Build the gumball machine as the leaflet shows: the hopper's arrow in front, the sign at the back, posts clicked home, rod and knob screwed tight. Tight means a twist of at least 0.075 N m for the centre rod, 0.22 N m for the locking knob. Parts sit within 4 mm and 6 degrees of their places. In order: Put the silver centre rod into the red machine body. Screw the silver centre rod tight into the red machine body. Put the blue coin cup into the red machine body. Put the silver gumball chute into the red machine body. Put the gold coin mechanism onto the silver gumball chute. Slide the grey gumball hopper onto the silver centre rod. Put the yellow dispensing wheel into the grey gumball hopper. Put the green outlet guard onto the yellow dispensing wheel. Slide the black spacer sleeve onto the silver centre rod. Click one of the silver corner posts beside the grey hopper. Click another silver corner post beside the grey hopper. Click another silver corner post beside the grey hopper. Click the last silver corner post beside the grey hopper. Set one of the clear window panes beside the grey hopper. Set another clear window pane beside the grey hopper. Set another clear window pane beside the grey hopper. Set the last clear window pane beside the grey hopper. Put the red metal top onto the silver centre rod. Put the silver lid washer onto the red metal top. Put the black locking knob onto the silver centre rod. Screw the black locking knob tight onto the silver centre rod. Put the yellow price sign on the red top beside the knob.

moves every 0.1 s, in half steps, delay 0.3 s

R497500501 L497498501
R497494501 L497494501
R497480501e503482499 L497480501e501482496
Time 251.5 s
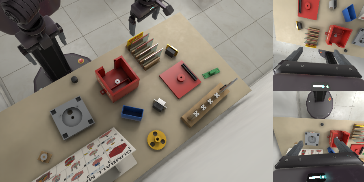C569 R436669343500600500573500568110e366573316 L518676381500600500427500432110e501588453

R496464499e501464498 L497462501e501464496
R494454501e500456500 L496452499e501454496
R494450501e499458502 L494450501e498454496
R497452501e500460500 L497452501e499456494
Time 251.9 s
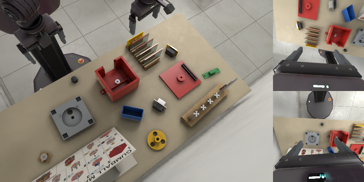C569 R436664343500600500573500568110e366569316 L518671381500600500427500432110e501584453

R497458501e503460499 L497456501e501460496
R498460499e503460499 L497460501e502460494
R498464499e506460499 L497464501e503462495
R497476501e509466497 L497476501e506468494
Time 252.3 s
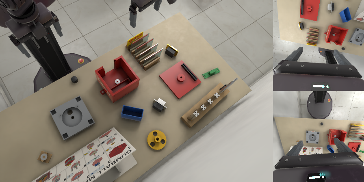C569 R435654344500600500573500568110e365560316 L518661381500600500427500432110e500574453

hold
hold
hold
hold
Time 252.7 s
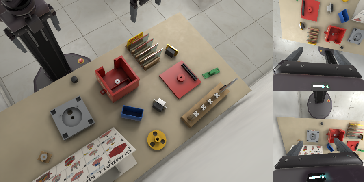C569 R436649343500600500573500568110e366553316 L518656381500600500427500432110e501568453

hold
B500501499
B499507493
B499515484
L499498504 B499524475
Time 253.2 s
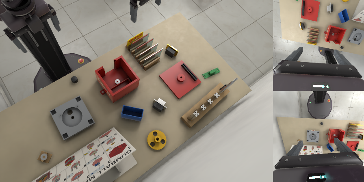C569 R436649343500600500573500568110e366553316 L518656381500600500427500432110e501568453

B498532468
B498540460
B498546454
B498551449
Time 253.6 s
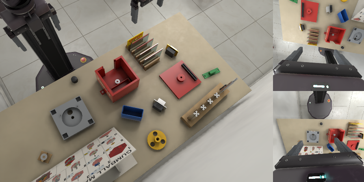C569 R436649346500600500577500564110e366553325 L521655379500600500423500436110e511568452

B498553445
B499555443
B499556443
B499556443
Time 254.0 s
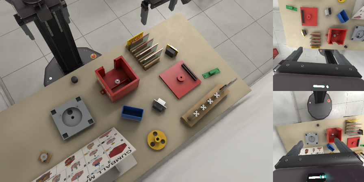C569 R443649356500600500586500552110e370553346 L532656376500600500414500448110e532568448

B498554445
B498550448
B498545453
B499540460
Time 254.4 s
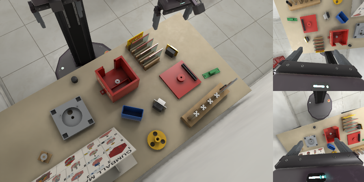C569 R452649364500600500594500535110e378553367 L542656368500600500406500465110e556568439

B499533467
B498525474
B498516483
B499508492
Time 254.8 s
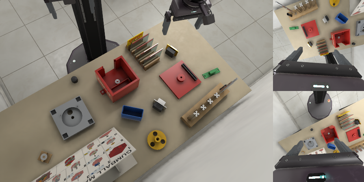C569 R460649370500600500597500522110e386553382 L550656361500600500402500478110e572568431

hold
hold
hold
hold
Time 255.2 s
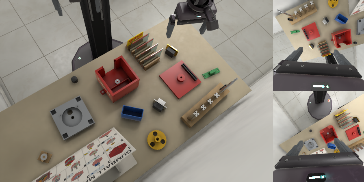C569 R462649372500600500598500518110e388553386 L552656359500600500402500482110e575568428

hold
hold
hold
hold
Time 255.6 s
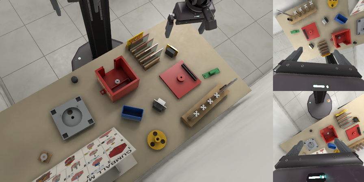C569 R461649371500600500598500518110e388553386 L551656359500600500402500482110e575568429

hold
hold
L501498503
L505498503500498500500
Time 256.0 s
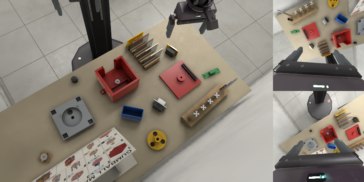C569 R462649372500600500598500518110e388553386 L552656359500600500402500482110e575568429

L510496507498496499500
L513494509497494501500
L518492509497492501500e502498516
L522490510497490501500e499496519
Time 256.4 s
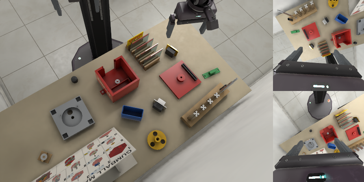C569 R462649372500600500598500518110e388553386 L553656359500600500402500481110e576569430

L524490514497488501500e503500524
L528492516496486502500e507504529
L531494518494486501500e508506532
L532494521496486502500e509510533
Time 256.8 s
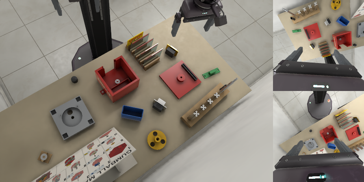C569 R462649372500600500598500518110e388553386 L557654361499600498403499475110e577569435

L532494524495484504500e510512535
L531496523494484506500e511516538
L527500525494484508500e511520538
L524504526496484509500e511522538
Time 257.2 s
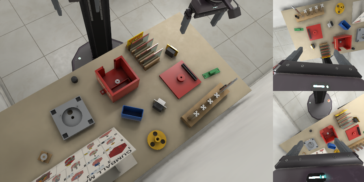C569 R462649372500600500598500518110e388553386 L565653365497600494407495464110e579572444

L521508526496484509500e512528537
L515512524495484511500e513534538
L507516522494486513500
L501520517494490516500
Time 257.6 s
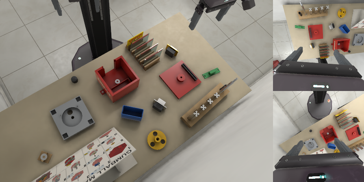C569 R462649372500600500598500518110e388553386 L571654370492599489413488453110e582578454

L493524510494492520500e520554521
L483528501493496522500e523562516
L471532493493500522500e523566506
L461534486493504522500e522570496
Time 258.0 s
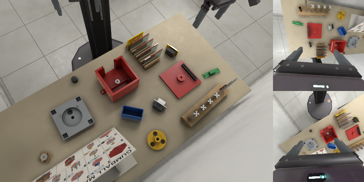C569 R462649372500600500598500518110e388553386 L573658374481597484420475446110e586588461

L451534479491510521500e522572486
L441530473491514521500e519566472
L433528467492518519500e517564456
L427524466493520517500e516560448
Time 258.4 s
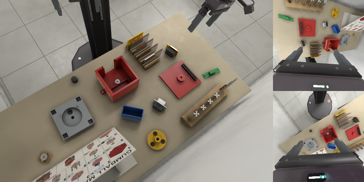C569 R462649372500600500598500518110e388553386 L567666371465591478425459449110e590603461

L422520465493524514500
L423516468493526510500e507542440
Re505498496 L421512471494526506500e504528433
L421508474493528503500e501516431
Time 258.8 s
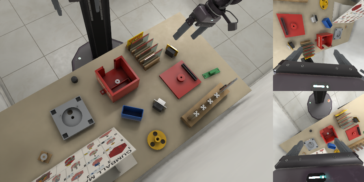C569 R462649372500600500598500518110e388553386 L552672363449584480425445462110e594616450

L426508477494530498500e497508426
L436506481494530494500e495494425
L443504484497528491500e489484426
L451506487496526488500e486478431
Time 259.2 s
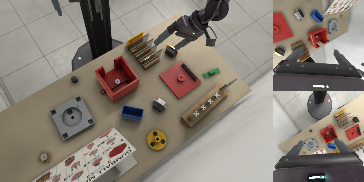C569 R462649372500600500598500518110e388553386 L535675356442581488421441482110e594620435

L461506491496526485500e484466437
L472504491495524482500e483460443
L484504492496522481500e478456447
L493504493496520478500e478452454
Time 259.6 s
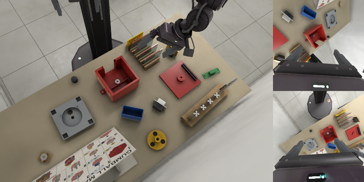C569 R462649371500600500598500518110e388553386 L523677352447585498415447501110e591614420

L501502491496518478500e476450460
L510500492496516478500e473450465
L517498492497514476500e474450471
L520494492497512476500e473454472
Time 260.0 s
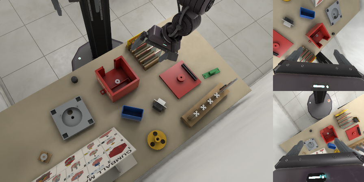C569 R462649372500600500598500518110e388553386 L521678350461592503410461518110e586604410

L524492489496510478500e474454481
L528492490494508479500e474458485
L527490492496506481500e476464486
L526490493498504482500e476466486
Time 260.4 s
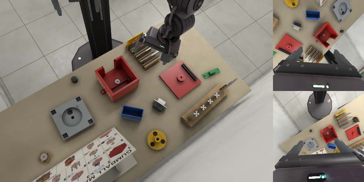C569 R462649372500600500598500518110e388553386 L525677348478598503407478528110e581593406

L525490495498504484500e479468491
L522488496496504488500e483474496
L518490495497502491500e485480497
L513492499498500492500e487486494
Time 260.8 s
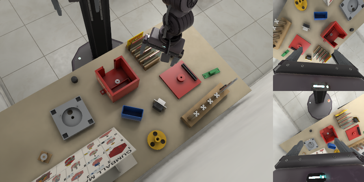C569 R462649372500600500598500518110e388553386 L532676345492600502406492533110e577585404

L507494500499500494500e492492494
hold
hold
L499498502
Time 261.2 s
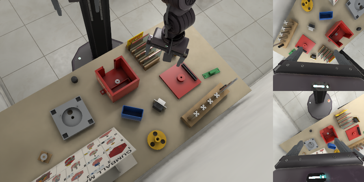C569 R462649372500600500598500518110e388553386 L536674344499600500406499534110e575582404

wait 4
L497498505
hold
hold
hold
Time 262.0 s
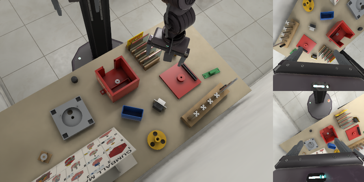C569 R462649372500600500598500518110e388553386 L536674344500600500406500534110e575582404

R502512489500506500460 L506494492500500500460
R507526476498518499460 L519492479500500500460
R511540459499546497460 L535506461501500498460
R514550450500574493500 L552522448
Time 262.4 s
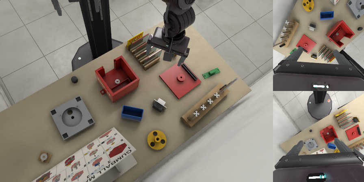C569 R462650371500600500599500516110e389553385 L537673344500600500406500534110e575582404

R513552448500588493460 L565528442500500500460
R512548453502594494460e515536452 L573526445498500499460
R513544458503594492460e512536457 L579524457498500499465e497528476
R511542462501594491460e506540458 L584520464
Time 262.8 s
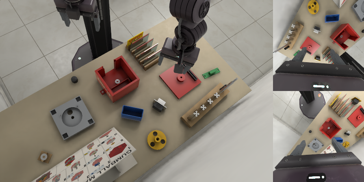C569 R465660360503600500594497467077e393560374 L548677333500600501406499534069e573585399

R510538463504594491464e503542459 L589516471e497532479
R510538463506594492500e502544461 L590514473e496534478
R508538462508594491500e503546463 L592512484
R510536463508594491500e501546467 L593506494e498526484
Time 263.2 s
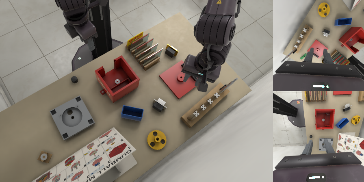C569 R468670351508600499548495412026e395568365 L567682324500600501406500534034e573590395

R509534465508594491500e501546469 L593498509e504528493
R509534468511594491500e499548473 L593496526e507520500
R509534468512594489500e498548474 L589490540
R509534468512592489500 L582486547
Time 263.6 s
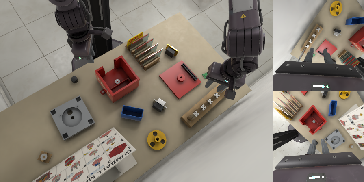C569 R471679342513599498477501403019e395578358 L589684322500600500406500534034e574596394

R508534467514592490500 L578490549
R509534465517592489500 L570500547
R510536463517592489500 L540516529e507524500
R509536465518592491500 L514526512
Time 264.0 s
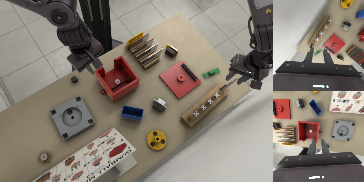C569 R474687334518598497419513442019e394589353 L608683331500600500406500534034e578597399

R509536465519592489500e504548486 L499518504
R507536464521592487500e505546489
R510536463521592487500
R512536464522590488500
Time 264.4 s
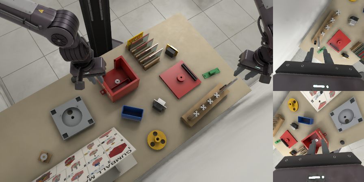C569 R477695326523597496403523511019e393600349 L614687335500600500406500534034e580600400

R511540462525590488500
R512542457526590486500
R513546456528590487500
R513550456528588487500
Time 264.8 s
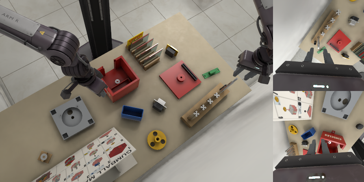C569 R480704317529596495437523574019e394612348 L614687335500600500406500534034e580600400

R512556453527582489500e536556500
R512558453524572489500e546550499
R511552469513542494500
R508540488504514498500
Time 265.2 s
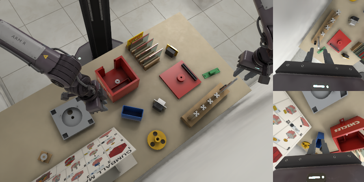C569 R483715306534594495499506600019e399625347 L614687334500600500406500534034e580600400

R504518498498502499500
R499504502
hold
hold
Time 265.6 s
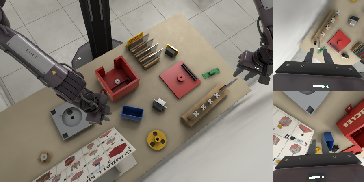C569 R486725301535593494519499598019e404632348 L614687334500600500406500534034e580600400

R498498503
hold
L498508503
L495524504
L493542503e499534487
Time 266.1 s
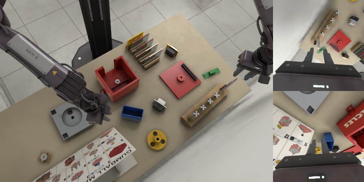C569 R485725301535593494519500598019e404632348 L614687335500600500406500534034e580600400

L494558501e498544484
L496566502e497544483
L498564503e492546480
L496554502e490542479
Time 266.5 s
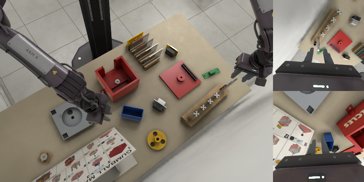C569 R485724301535593493519500598019e404631348 L614694334500600500406500534034e580606399

L495538504e489534483
L495520504e492524487
L497506505
hold
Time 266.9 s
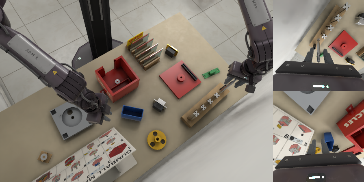C569 R486725301535593494519500598019e404631348 L614708334500600501406500534034e580614397

L498496503498502499466
hold
L495496504500500500500
hold
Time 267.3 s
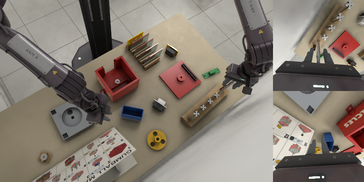C569 R485725301535593493519500598019e404632348 L614710334500600500406500534034e580615398

hold
L498498503
hold
hold
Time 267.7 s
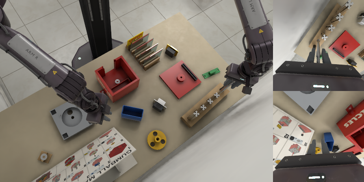C569 R485725301535593494519500598019e404632348 L614710334500600500406500535011e580614398

hold
hold
L497484505
L497466505
L493448503
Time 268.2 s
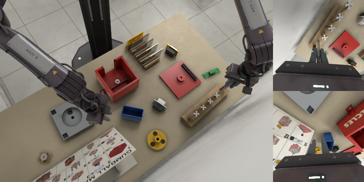C569 R485725301535593494519500598019e404632348 L614710334500600500406500535011e580615398

L487434506
L460426509
L432428512
L411444515500502500500
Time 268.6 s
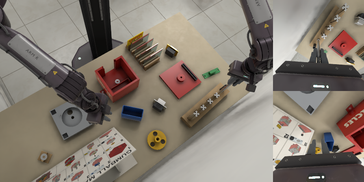C569 R486725301535593494519500598019e404632348 L613700334500600500406500535011e582609400

L398464519
L392478517502502501500e504488512
L391484516e496476502
L390490518500502500500e493478496
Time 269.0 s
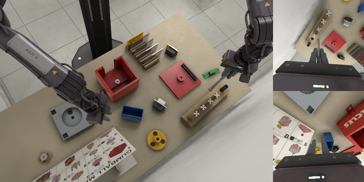C569 R485724301535593493519500598019e404632348 L595688337501600500407501536011e586604410

L390490518500502500500e492486490
L390490518501502503500e486482481
L390490518501502503500e481476475
L390490518500504500500
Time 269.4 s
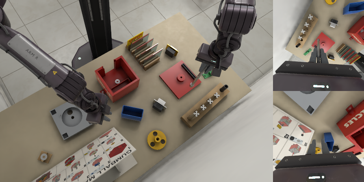C569 R485725301535593494519500598019e404631348 L571686340501600500407501537011e586600411

L391490516
L391490516e467476459
L392490517502502501500e460466456
L392488517500504500500
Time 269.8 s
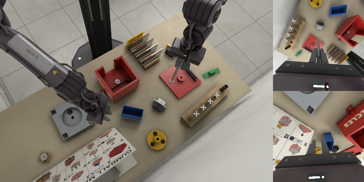C569 R485725301535593494519500598019e404631348 L547684343501600500408501539011e582596406

L391490519
L391492519e449490447
L391498516502502501500e436474448
L393510516e430482446
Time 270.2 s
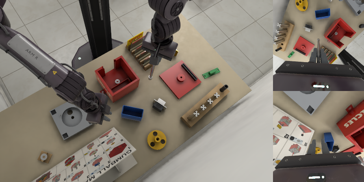C569 R485725301535593494519500598019e404631348 L524683347501600500409501540011e573591396

L400526517500502500500e433504446
L418550515499502502500
L443568510
L472564506
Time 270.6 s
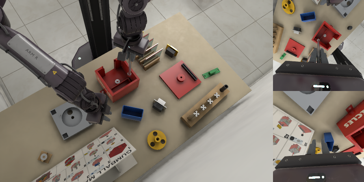C569 R485725301535593494519500598019e405631348 L500686350501600500409501542011e559588384

L493546503
L501522503
hold
hold
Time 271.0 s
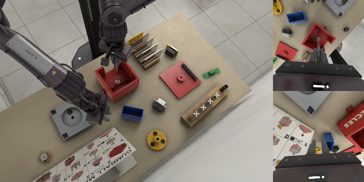C569 R485725301535593494519500598019e404632348 L492699350500600500409500542011e553596377

hold
L499498502
hold
hold
